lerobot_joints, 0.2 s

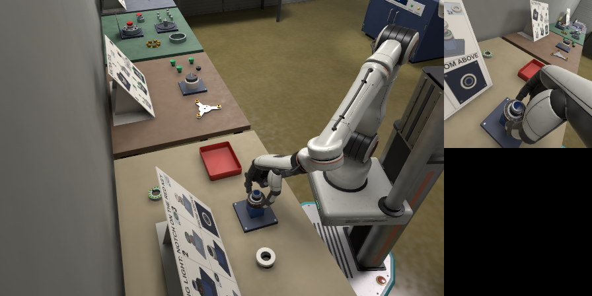R joints -49 -14 132 -67 75 112, 439 201 98, 26 18 -95, 56 -83 0, 32, tips 22 30 176, 22 104 178, 9 62 100, -14 57 90, -30 56 81. Torso joints 405. Base. Camera 553 853 904, 0 -74 -67, -100 2 -2
{"j1.pos": -49.0, "j2.pos": -13.7, "j3.pos": 131.8, "j4.pos": -67.2, "j5.pos": 75.4, "j6.pos": 111.9, "grip.pos": 23, "thumb_x.pos": 21.6, "thumb_y.pos": 30.0, "thumb_z.pos": 176.4, "index_x.pos": 21.7, "index_y.pos": 104.3, "index_z.pos": 177.8, "middle_x.pos": 8.9, "middle_y.pos": 61.5, "middle_z.pos": 100.5, "ring_x.pos": -13.6, "ring_y.pos": 56.9, "ring_z.pos": 90.1, "little_x.pos": -29.6, "little_y.pos": 55.7, "little_z.pos": 80.8, "t1.pos": 405.0, "forward.pos": 0.0, "left.pos": 0.0, "turn_left.pos": 0.0}

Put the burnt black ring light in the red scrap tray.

{"j1.pos": -49.0, "j2.pos": -13.9, "j3.pos": 131.6, "j4.pos": -67.2, "j5.pos": 75.8, "j6.pos": 111.4, "grip.pos": 12, "thumb_x.pos": 22.6, "thumb_y.pos": 40.0, "thumb_z.pos": 174.4, "index_x.pos": 22.7, "index_y.pos": 92.3, "index_z.pos": 175.8, "middle_x.pos": 8.9, "middle_y.pos": 61.9, "middle_z.pos": 96.9, "ring_x.pos": -14.6, "ring_y.pos": 56.9, "ring_z.pos": 86.1, "little_x.pos": -28.6, "little_y.pos": 56.7, "little_z.pos": 76.8, "t1.pos": 405.0, "forward.pos": -0.1, "left.pos": -0.1, "turn_left.pos": 0.0}
